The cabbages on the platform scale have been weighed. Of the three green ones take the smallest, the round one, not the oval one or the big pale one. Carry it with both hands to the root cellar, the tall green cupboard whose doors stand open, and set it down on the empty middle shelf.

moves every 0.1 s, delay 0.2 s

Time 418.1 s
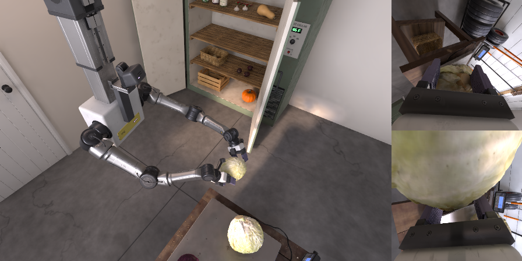C548 R555782405574567505565432467066e441763401 L577780441539568438562431463065e501755524

B502510516
B503510516
B503510516
B502510516
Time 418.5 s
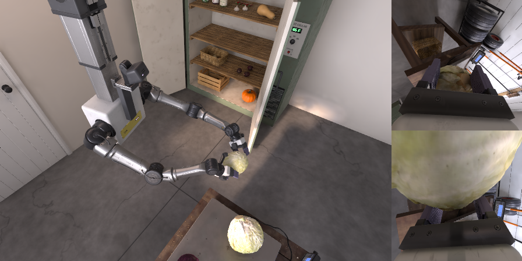C548 R561782416573567509566432470066e446763407 L582780453541568440564431466065e501755532

B502509515
B502508514
B502508512
B502507511
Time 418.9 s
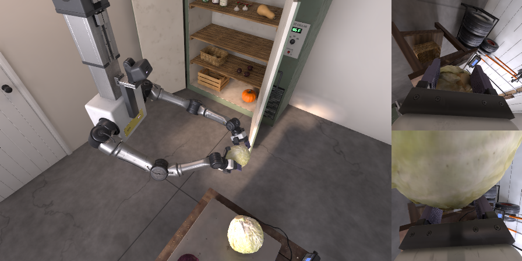C548 R567782428573567512568432473066e453763413 L586780465544568442566431469065e501755541

B502505508
B501503505
hold
B500501502
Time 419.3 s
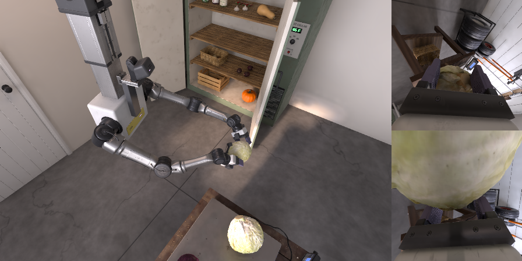C548 R571782435573567514568432475066e457763418 L588780473546568443566431471065e502755547

B500501503
B501503506
B502505509
B502507511
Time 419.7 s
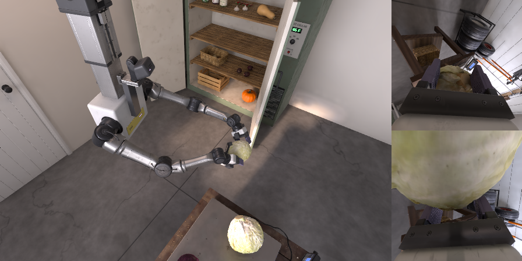C548 R571782436572567515569432475066e458763419 L588780475546568443567431471065e502755548

B502508513
B503509514
B504510516
B504510516
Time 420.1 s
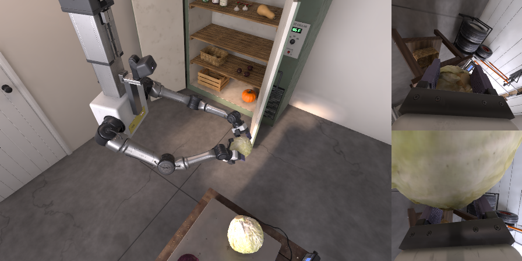C548 R575782445572567517569432478066e462763423 L591780484548568445567431473065e501755554

B504510516
B503509516
B503509516
B504508515
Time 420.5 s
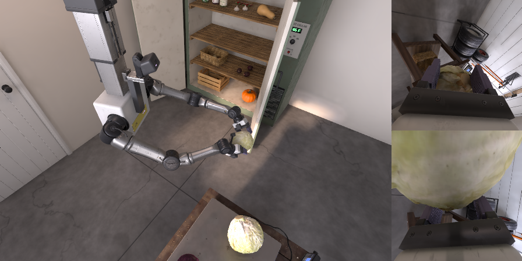C548 R580782456571567520570432481066e468763430 L594780495550568447568431476065e502755562

B504508513
B503507511
B502505508
B501503506
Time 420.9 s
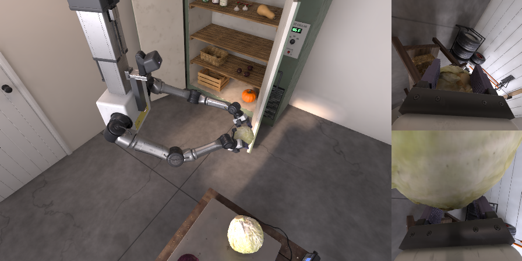C548 R584781468570567523571431484066e473763436 L597780508553568449569431480065e501755570

hold
B501501501
B501502502
B501503505
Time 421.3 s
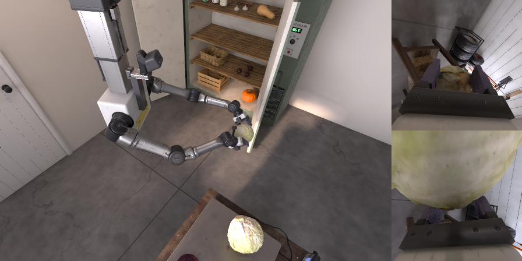C548 R585782472570567524571432485066e475763439 L597780512553568450570431481065e501755574

B502504508
B503506511
B504507513
B504508514
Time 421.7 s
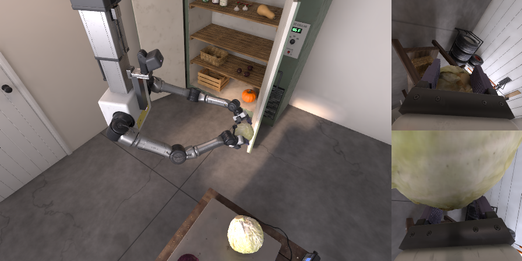C548 R586782476569567525572432486066e477763441 L598780517554568451570431482065e501755576

B504509515
B505509516
B505509517
B505509516
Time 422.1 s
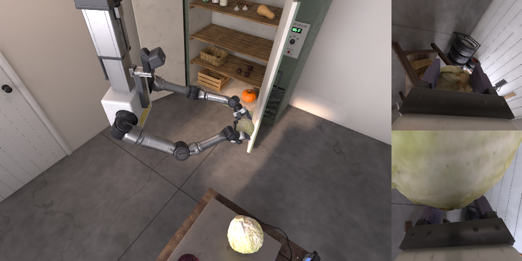C548 R590782487568567528572432489066e482763448 L599780528556568453571431485065e500755583

B505509516
B505508515
B505507513
B504506511
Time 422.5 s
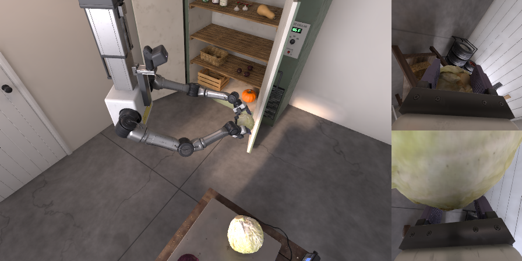C548 R593782500567567531573432493066e487763455 L601780541558568456571431488065e499755591

B503505509
B502504507
hold
B500501502
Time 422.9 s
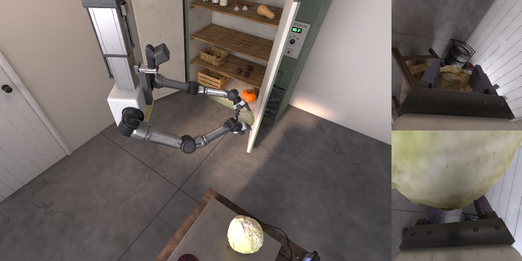C548 R596782508566567534573432495066e491763461 L602780550560568458572431490065e498755597

B501501502
B502502504
B503504507
B503505510
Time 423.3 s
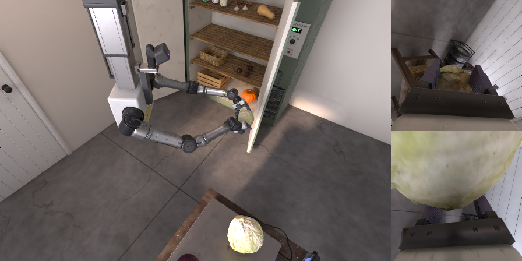C548 R596782510566567534573432495066e492763462 L602780552560568458572431491065e498755599

B504506512
B505507514
B506508515
B506508516
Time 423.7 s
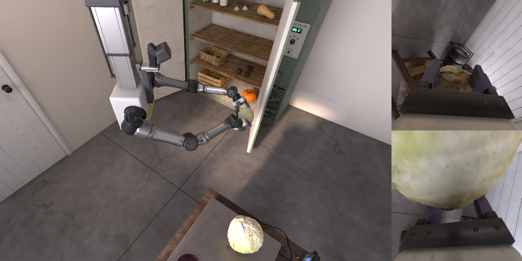C548 R597782518565567536573432497066e495763466 L602780560561568460572431493065e497755603

B506508517
B506508517
B506508516
B506508514
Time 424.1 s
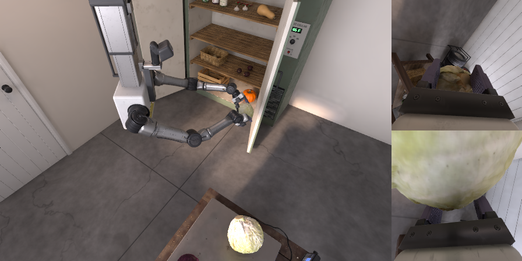C548 R600782531563567539573432501066e499763474 L603780573563568463572431496065e496755610

B505507513
B504505512
B504504510
B503503507
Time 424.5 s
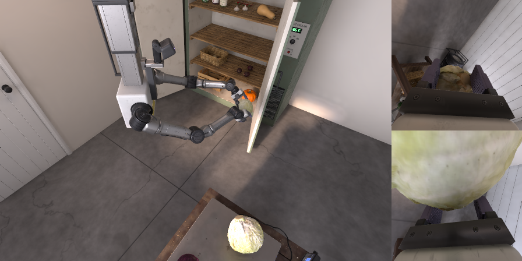C548 R602782542561567542573432504066e504763481 L603780584565568466572431499065e494755617

B502502504
hold
B500501502
B501502504
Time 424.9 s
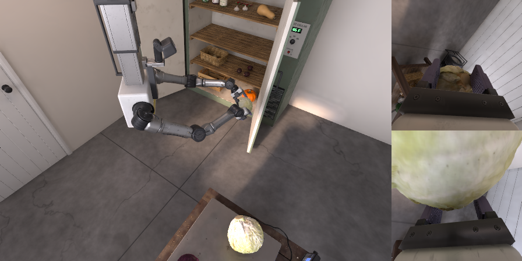C548 R602782547560567543573432505066e506763485 L603780589565568467572431501065e493755621

B503503507
B504504509
B505505512
B506506514
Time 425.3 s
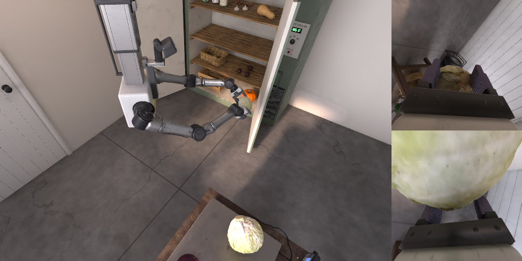C548 R603782550560567544573432506066e507763486 L602780592566568468573431502065e493755622

B506507515
B506507516
B507507516
B507507516
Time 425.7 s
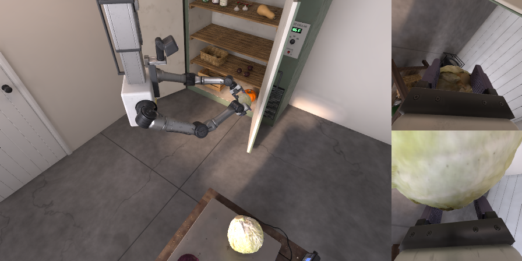C548 R604782561558567546572432509066e510763493 L602780603567568470572431505065e491755628

B507507516
B507506515
B506505514
B505505512
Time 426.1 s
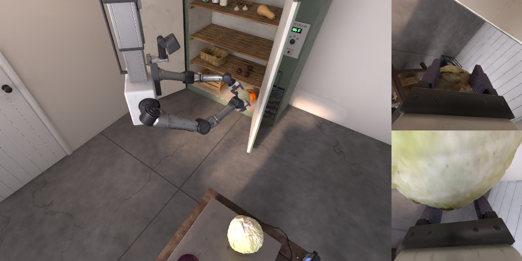C548 R604782573556567549572432513066e514763501 L600780615568568474572431508065e489755635

B504504510
B503503507
B502502505
hold
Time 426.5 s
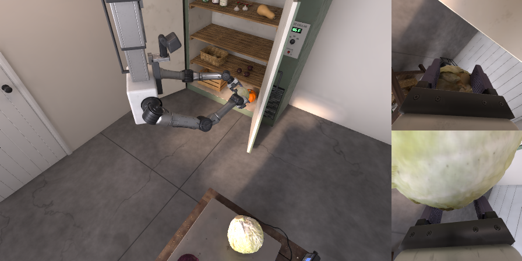C548 R605782582554567550571432515066e517763507 L599780623569568476572431510065e487755640

B501501503
B502501504
B502501504
hold
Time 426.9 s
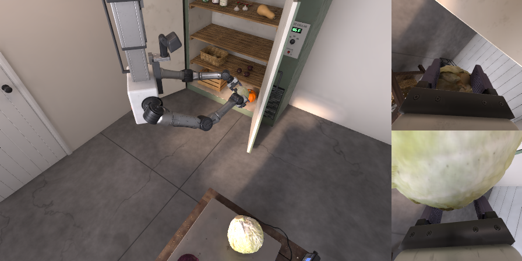C548 R605782584554567551571432516066e518763509 L599780625569568476572431511065e486755642

hold
hold
hold
hold
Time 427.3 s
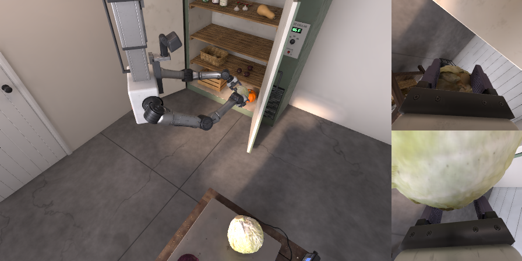C548 R605782585553567551571432516066e519763510 L599780627569568477572431512065e486755642

hold
hold
B501501502
B502502504
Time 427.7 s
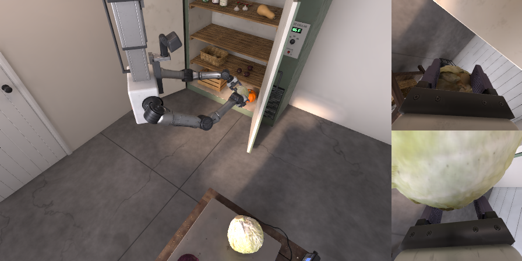C548 R605782585553567551571432516066e519763510 L599780627569568477572431511065e486755642

B503503507
B504503509
B505504511
B506505513
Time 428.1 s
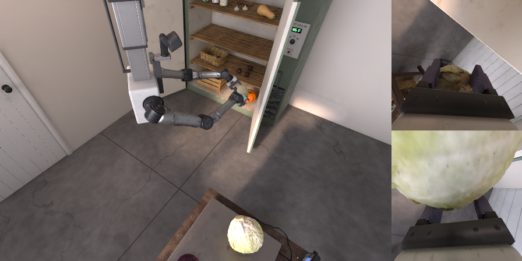C548 R605782589553567552571432517066e519763512 L598780630570568478571431512065e485755644

B507506514
B508506515
B508506516
B508506516
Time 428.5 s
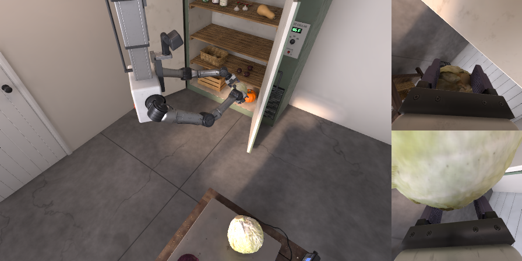C548 R605782599551567554570432520066e522763518 L596780640570568480571431515065e483755649

B508506516
B508505514
B507504513
B506504511
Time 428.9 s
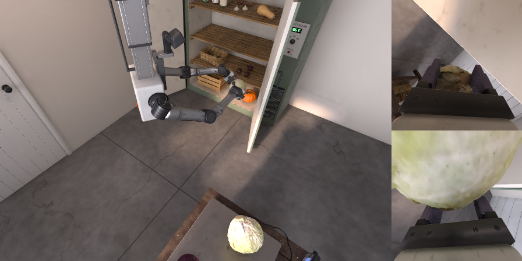C548 R604782611548567556569432523066e526763526 L594780651571568484570431518065e480755655

B504504510
B504503507
B503501505
hold
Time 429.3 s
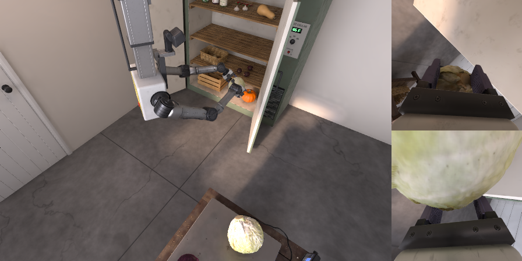C548 R604782619546567558568432525066e528763532 L592780659572568486569431521065e478755659

B500501502
B501501503
B503502506
B505503508
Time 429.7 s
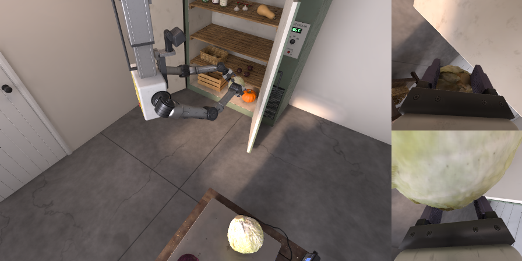C548 R604782620546567558568432526066e529763534 L592780661572568487569431521065e478755661

B506504511
B507504513
B508504514
B509505515
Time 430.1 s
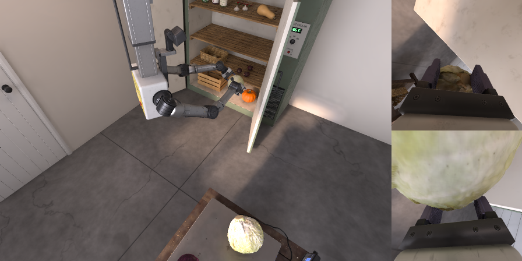C548 R603782627544567559567431528066e530763538 L590780667572568488569431523065e476755663

B509505515
B509505516
B509505516
B509505515
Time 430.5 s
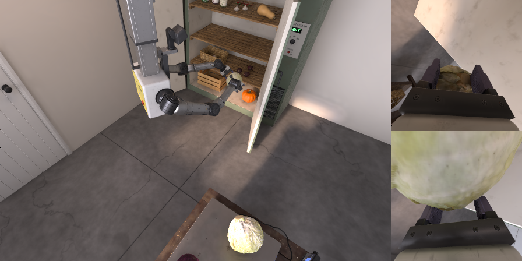C548 R602782636542567561566432530066e533763545 L588780676573568491568431526065e474755669

B508504513
B507503512
B506503510
B504502508
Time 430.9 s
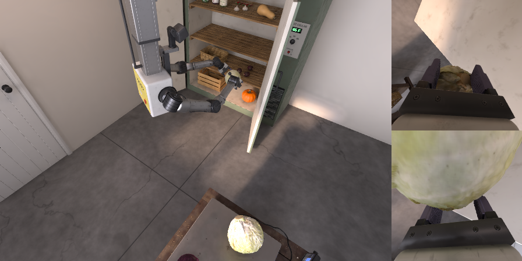C548 R601782649539567563565431533066e536763553 L585780687573568495567431529065e471755674

B503501505
B502501503
B501501502
B501501503
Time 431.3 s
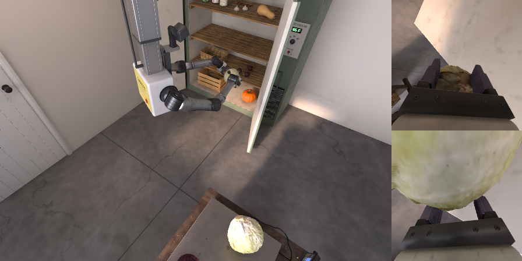C548 R600782654538567564564432534066e537763557 L583780692573568496566431530065e470755677

B503501505
B505502507
B506503510
B507503512
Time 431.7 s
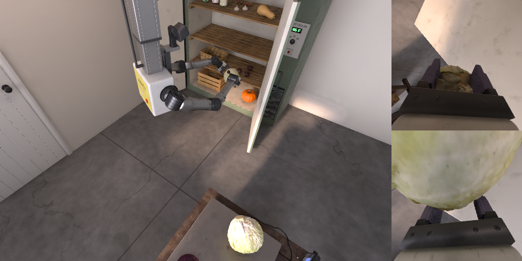C548 R599782656537567564564432535066e537763559 L582780694573568497566431531065e469755678

B508503514
B509504515
B510504515
B510504516
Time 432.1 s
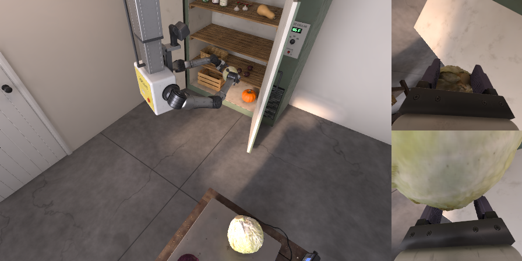C548 R597782665535567565563432538066e539763565 L579780702573568500564431533065e467755681

B510504516
B510503515
B509503514
B507503512
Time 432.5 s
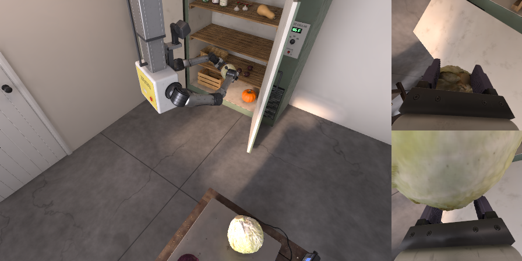C548 R595782676532567567561432540066e541763574 L575780713573568503563431536065e464755686

B506502511
B506501509
B504501506
B502501503
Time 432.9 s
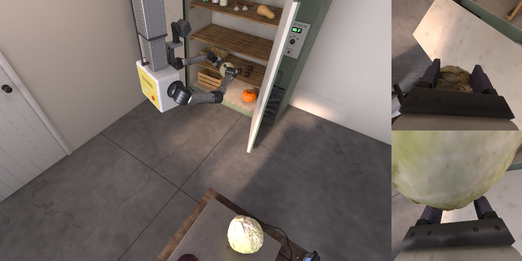C548 R593782684529567568559432542066e543763580 L571780720573568506562431538065e462755690

hold
B502500502
B503501504
B505502507
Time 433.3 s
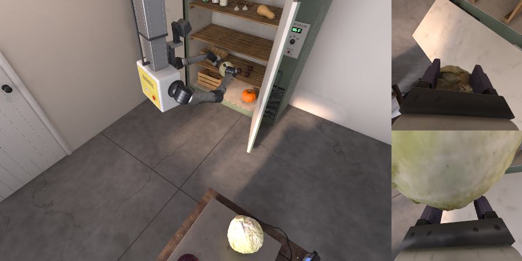C548 R593782686529567568559432543066e544763582 L571780722573568506561431539065e461755691

B506502510
B507502512
B508502513
B509502514
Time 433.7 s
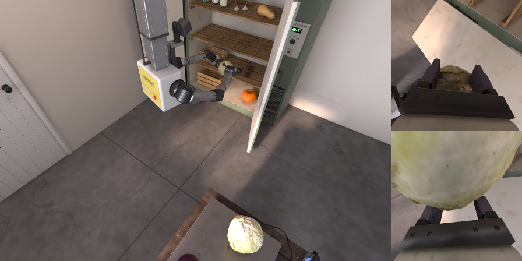C548 R591782691527567569558431544066e544763586 L568780726573568508560431540065e460755693

B510503515
B511503516
B511502516
B510502516
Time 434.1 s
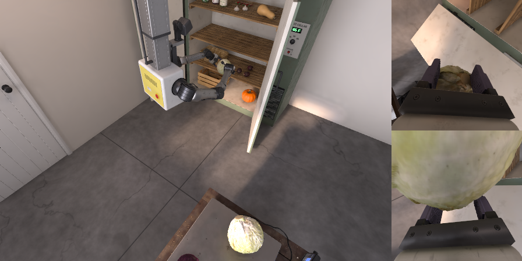C548 R588782700524567570556432547066e546763593 L564780735572568511559431543065e457755697

B509502514
B508502513
B507502511
B506501509
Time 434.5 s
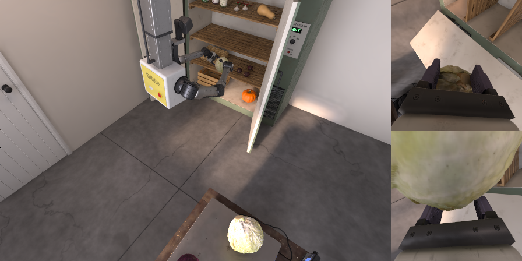C548 R585782710521567571554432549066e547763601 L559780743572568514557431545065e454755701

B505500507
B503500505
hold
B501501501
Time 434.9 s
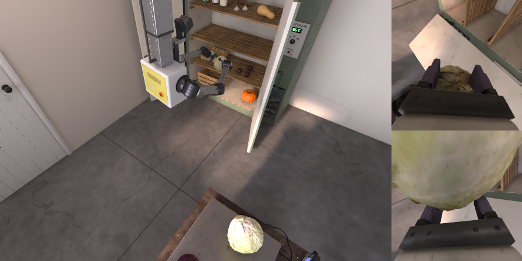C548 R583782716519567571553432550066e548763606 L557780748571568516555431547065e452755703

B502501503
B504500506
B506500509
B507501511
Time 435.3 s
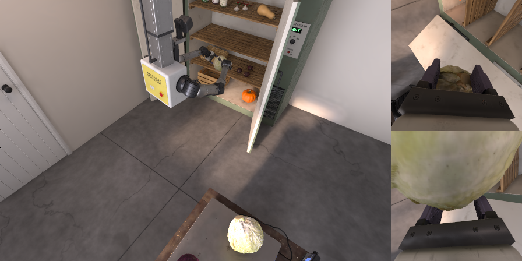C548 R582782717519567571552432551066e548763607 L555780749571568516555431547065e451755704

B508502513
B509501514
B510501515
B510501516
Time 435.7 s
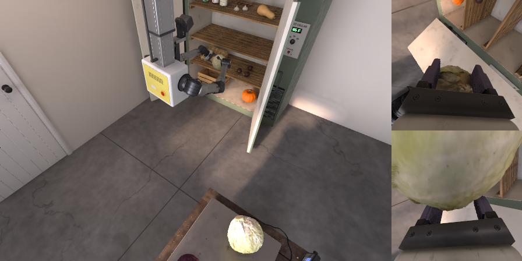C548 R579782724516567572551432553066e549763613 L552780755571568519554431549065e449755706

B511501516
B510501516
B510501515
B509500513
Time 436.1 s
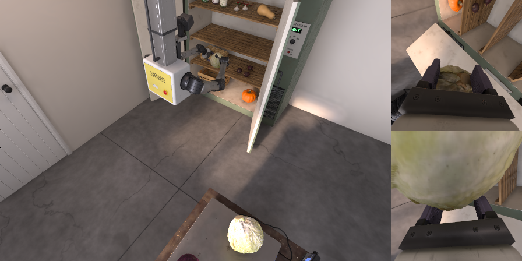C548 R576782733513567573548432555066e550763621 L546780763570568522551431551065e446755709

B508500511
B506501510
B504501508
B503500505
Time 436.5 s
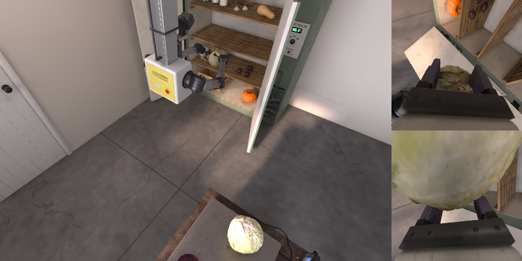C548 R572782741510567573546431557066e551763627 L542780770569568525549431553065e443755712

hold
B501500502
B502500504
B505500507
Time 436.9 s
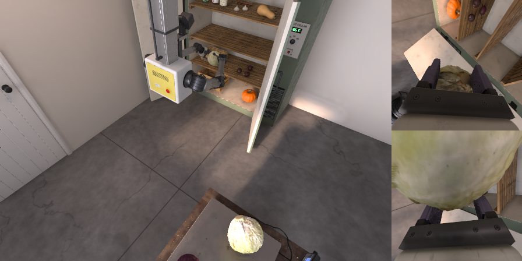C548 R571782743509567573545432557066e551763630 L540780772569568525549431554065e442755713

B507500510
B508500512
B509500514
B509500515
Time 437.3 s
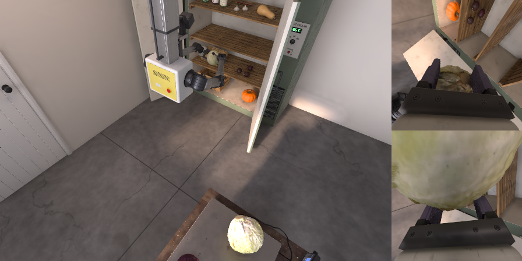C548 R568782747508567574544432558066e551763633 L537780775568568527547431555065e441755714

B510500515
B509500515
B508499513
B507499511
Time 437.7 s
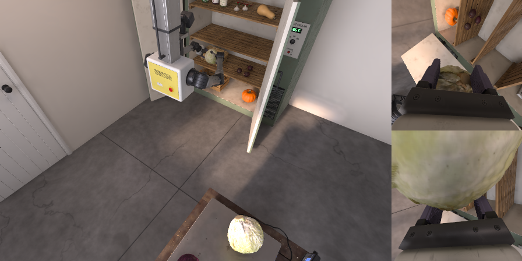C548 R564782755505567574541432560066e552763640 L531780782567568530545431557065e438755716

B505500508
B503500505
B502500502
B507500501
